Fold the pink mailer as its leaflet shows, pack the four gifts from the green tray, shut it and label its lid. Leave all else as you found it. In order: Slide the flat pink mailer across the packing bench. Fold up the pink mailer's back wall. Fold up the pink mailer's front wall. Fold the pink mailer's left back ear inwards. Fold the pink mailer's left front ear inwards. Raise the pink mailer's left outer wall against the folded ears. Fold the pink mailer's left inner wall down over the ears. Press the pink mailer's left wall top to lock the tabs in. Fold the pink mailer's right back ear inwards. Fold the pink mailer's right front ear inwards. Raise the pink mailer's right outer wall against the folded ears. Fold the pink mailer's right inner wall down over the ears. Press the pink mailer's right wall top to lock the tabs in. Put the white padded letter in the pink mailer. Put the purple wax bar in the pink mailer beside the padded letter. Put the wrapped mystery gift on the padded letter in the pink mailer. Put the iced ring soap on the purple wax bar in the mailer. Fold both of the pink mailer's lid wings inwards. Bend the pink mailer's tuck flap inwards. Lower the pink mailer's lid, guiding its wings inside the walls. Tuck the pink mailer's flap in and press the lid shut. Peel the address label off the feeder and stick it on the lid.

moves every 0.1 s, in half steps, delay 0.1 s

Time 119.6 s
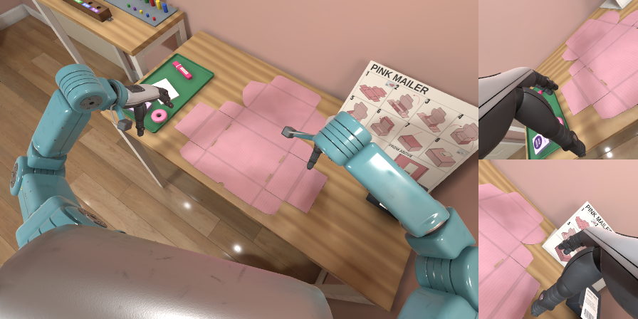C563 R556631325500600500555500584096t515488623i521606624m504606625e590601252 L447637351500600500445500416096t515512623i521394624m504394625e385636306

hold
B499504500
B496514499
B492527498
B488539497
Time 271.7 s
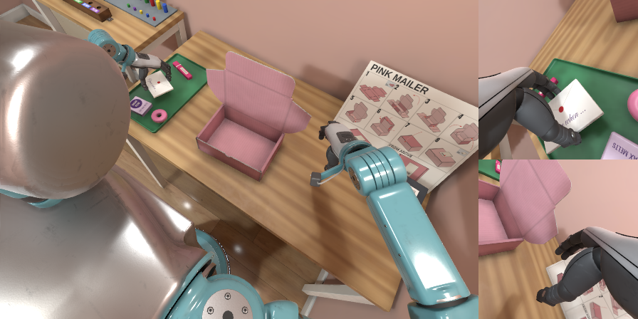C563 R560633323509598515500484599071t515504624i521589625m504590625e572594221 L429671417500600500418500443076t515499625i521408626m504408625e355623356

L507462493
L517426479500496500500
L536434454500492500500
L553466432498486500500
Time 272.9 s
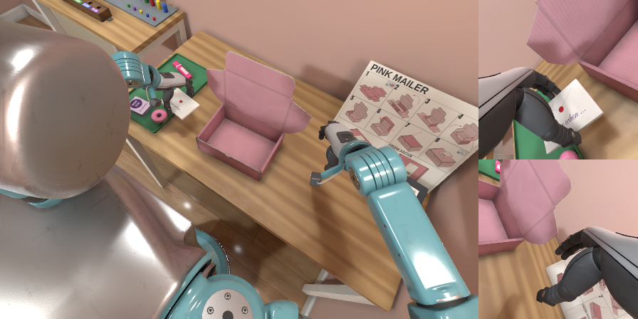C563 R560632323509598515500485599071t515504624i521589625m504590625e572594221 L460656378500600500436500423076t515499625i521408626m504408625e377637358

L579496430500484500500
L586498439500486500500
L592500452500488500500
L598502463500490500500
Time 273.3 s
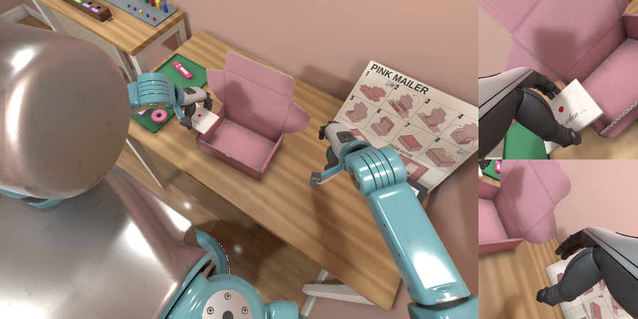C563 R560632323509598515500485599071t515504624i521589625m504590625e572594221 L476656366500600500444500417076t515499625i521408626m504408625e396643356

L599508471500492500500
L594520476500494500500e583486490
L564552484500496500500e538490498
L532582495e499508492
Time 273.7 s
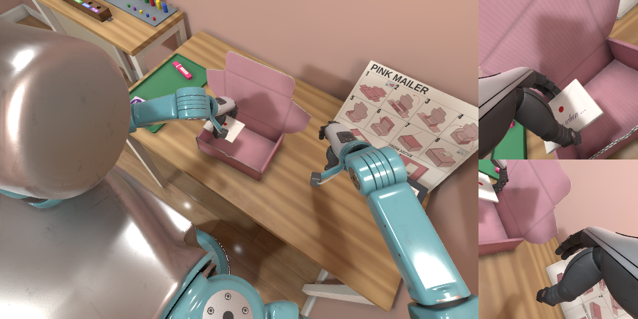C563 R560633323509598515500484599071t515504624i521589625m504590625e572594221 L497661360499600500449500414076t515499625i521408626m504408625e419642353

L510594499e478526477
L500588500e474530472
L498572500e478522477
L498554500500498498500t500492500i500504500m500502500e486514486
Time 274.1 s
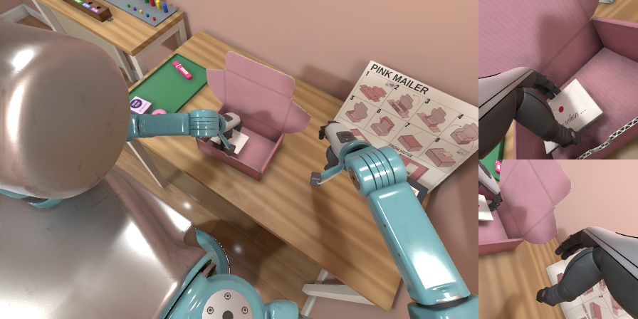C563 R560632323509598516500484599071t515504624i521589625m504590625e572594221 L499679360500600500449500414076t515499625i521408626m504408625e415648348

L498530500t500497500i500501500m500501500
L498510500500500500500t500501500i500499500m500499500
Lt500501500i500499500m500499500
Lt500502500i500498500m500498500
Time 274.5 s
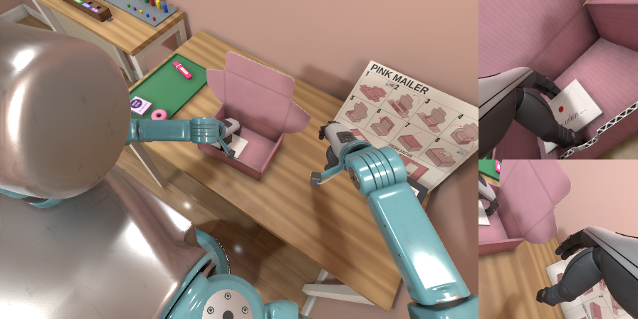C563 R560632323509598515500484599071t515504624i521589625m504590625e572594221 L498683360500600500450500414079t515500624i521407625m504406625e414648348

Lt500502500i500498500m500497500
Lt500505500i500495500m500495500
Lt500504500
Li500497500m500497500
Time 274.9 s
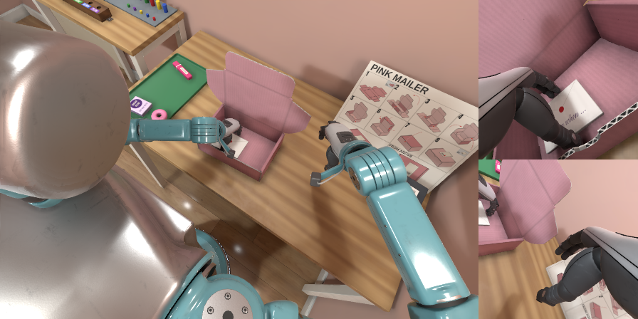C563 R560632323509598515500484599071t515504624i521589625m504590625e572594221 L498683360500600500449500414088t515505624i521402625m504402625e414648348

hold
L500492500
L502456500
L500414500t500497500i500503500m500503500
L496394503t500495500i500505500m500505500
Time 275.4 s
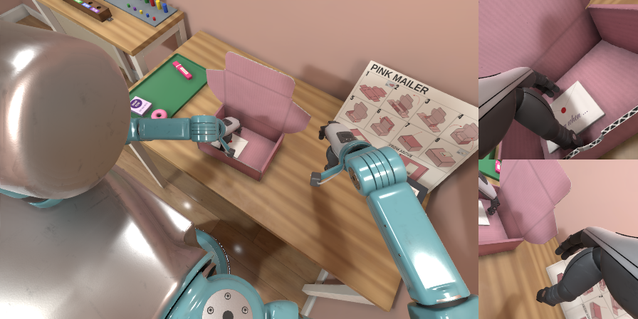C563 R560633323509598515500484599071t515504624i521589625m504590625e572594221 L498676360500600500450500414090t515505624i521401625m504401625e416647349

L485398508i500505500e518462540
L450428516t500496500i500505500m500505500e477464550
L414460521500498500500t500499500i500501500m500501500e433482542
L394482524t500495500i500503500m500502500e407496526
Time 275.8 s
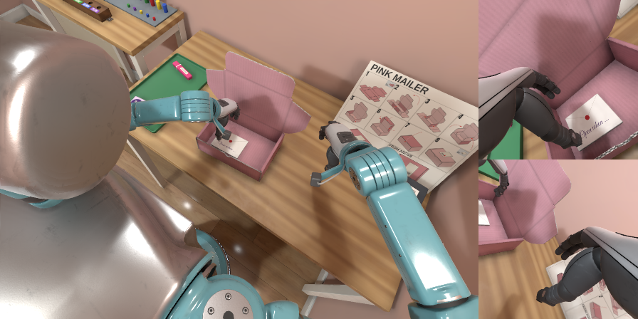C563 R560633323509598516500484599071t515504624i521589625m504590625e572594221 L491658362500600500450500414078t515500624i521408625m504407625e411641358

L391490528t500498500i500502500m500502500e395496515
L394496534500498502500t500498500m500501500e388488510
L395500540t500494500i500504500m500503500e384480507
L398504547498498502500t500499500i500499500m500501500e379470502
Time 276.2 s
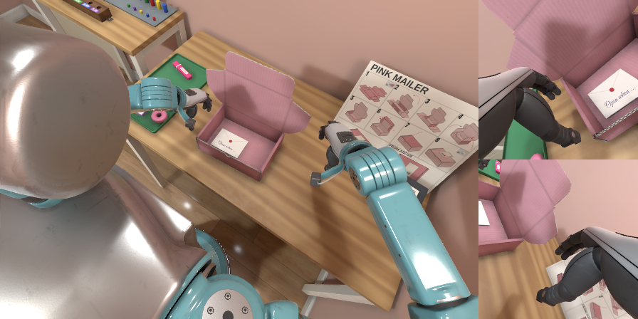C563 R560632323509598516500484599071t515504624i521589625m504590625e572594221 L468656368501600500451501413073t515497624i521410625m504408625e388638360

L401506553t500501500i500499500e376458496
L403506555500496500500e375444490
L403508555
L401508557
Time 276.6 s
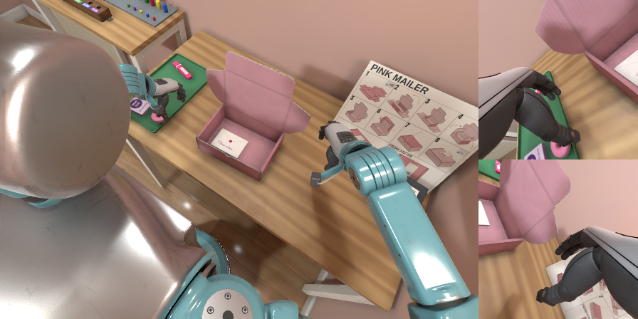C563 R560633323509598516500484599071t515504624i521589625m504590625e572594221 L447657379500600500452500412072t515497625i521410625m504409625e361627358

L401508555500498502500
L403508555500496502500
L407510552
L416522547
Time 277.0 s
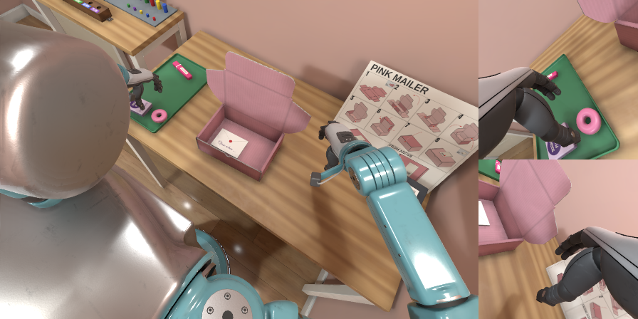C563 R560632323509598516500484599071t515504624i521589625m504590625e572594221 L426659391500600500454500411072t515497625i521410625m504409625e341600353

L429536539
L455530525
hold
hold
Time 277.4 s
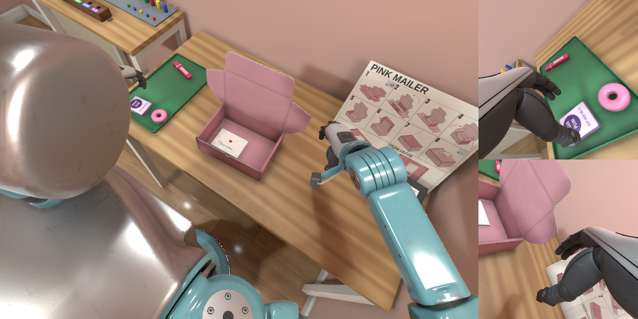C563 R560633323509598515500484599071t515504624i521589625m504590625e572594221 L414665397500600500454500411072t515497625i521410625m504409625e341582354

hold
L496534503
L490566503
L490570503
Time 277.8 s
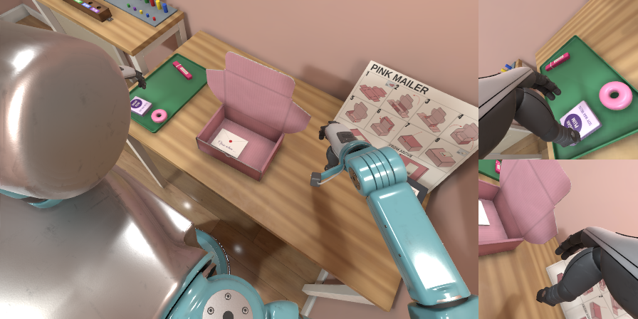C563 R560632323509598516500484599071t515504624i521589625m504590625e572594221 L413667398500600500454500411073t515497625i521410625m504409625e341585354

L494552503
L498542500
L500534498
L500520500
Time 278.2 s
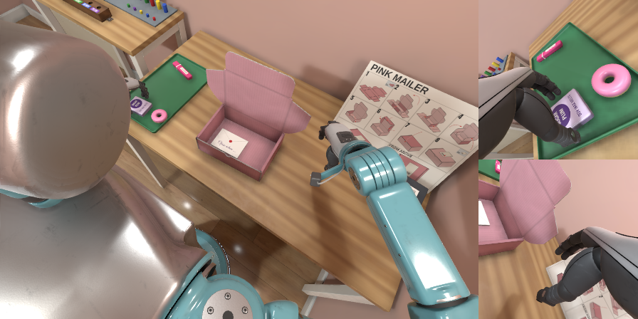C563 R560632323509598516500484599071t515504624i521589625m504590625e572594221 L412680398500600500454500411073t515497625i521410625m504409625e340600351

hold
hold
L500500500t500498500i500502500m500503500
Lt500492500i500508500m500508500
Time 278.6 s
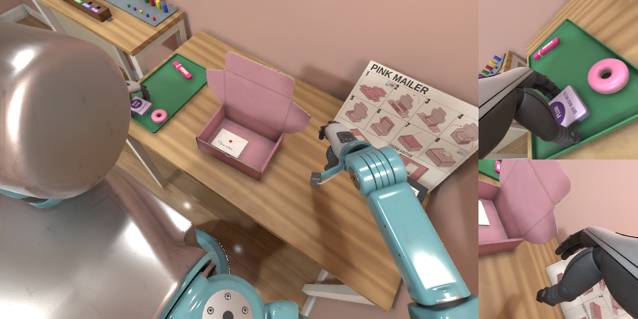C563 R560632323509598516500484599071t515504624i521589625m504590625e572594221 L412682398500600500454500411072t515497625i521410625m504410625e340601351

Lt500499500i500501500m500501500
Lt500495500i500503500m500501500
Lt500491500i500505500m500503500
Lt500489500i500508500
